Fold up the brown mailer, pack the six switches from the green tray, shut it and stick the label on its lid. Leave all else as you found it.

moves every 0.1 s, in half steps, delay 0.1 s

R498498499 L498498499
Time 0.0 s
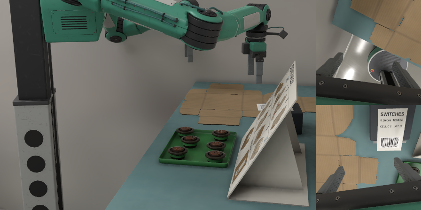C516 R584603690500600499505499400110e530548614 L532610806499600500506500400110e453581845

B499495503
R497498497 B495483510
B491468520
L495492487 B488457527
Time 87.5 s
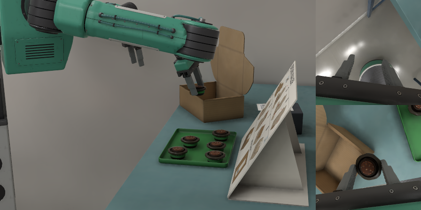C516 R536612692533594511460525412054e527552594 L479610784516598509547500412061e386557819

R532496592
R532502592
R532506592502500497500
R533506590
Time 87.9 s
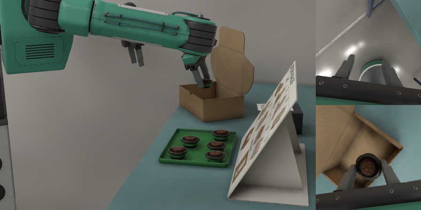C516 R544611713533594511460525412054e527552615 L479610784516598509547500412061e386557819

R533506590
R533506590
R530506585
R517502549
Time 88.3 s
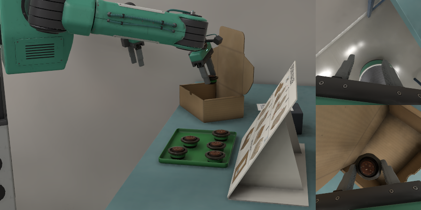C516 R552613734534593511459525412054e522552636 L479610784516598509547500412061e386557819

hold
R501498493
hold
R500500497
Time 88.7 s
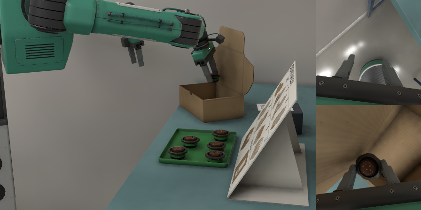C516 R554614741534593512460526412054e519552643 L479610784516598508547500412061e386557819

hold
R498516499
R497546498
R496568499500500500500
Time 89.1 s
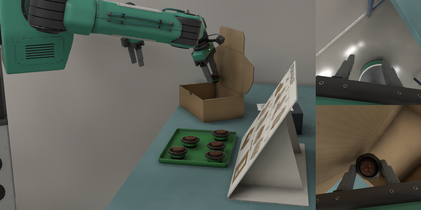C516 R554615741534593512460526412054e519553643 L479610784516598508547500412061e386557819

R497572500
R497566500500500500500
R497556498
R497540498
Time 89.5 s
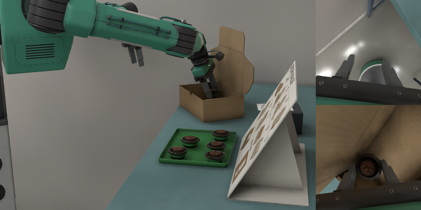C516 R554631742534593511459525412054e515561646 L479610784516598509547500412061e386557819

R497524498
R497512498500500500510
hold
hold
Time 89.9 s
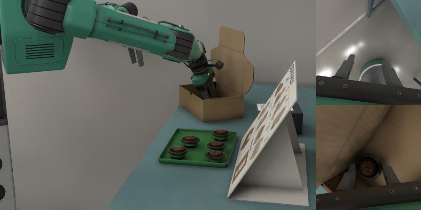C516 R553638742534593511459525412060e514564647 L479610784516598509547500412061e386557819

hold
R500498497500500500500
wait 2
R500458497
R500416497
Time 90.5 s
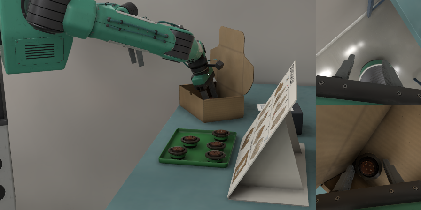C516 R553638742534593511460525412064e513564648 L479610784516598509547500412061e386557819

R501396496
R497404490
R500424462e525468459
R503448428e530486430
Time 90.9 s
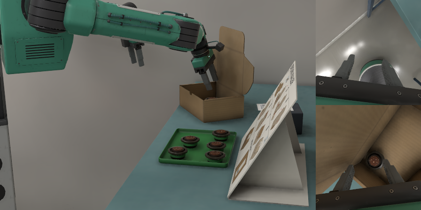C516 R554621741534593511460525412064e518554644 L479610784516598509547500412061e386557819

R508472404
R508490394
R506498390
R506498390499500502503
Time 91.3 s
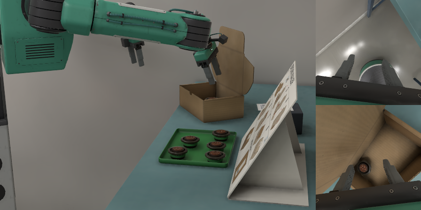C516 R555611725534593511460525412064e525551624 L479610784516598508547500412061e386557819

R508498391
R506498393
R506500390500500500500
R506500390
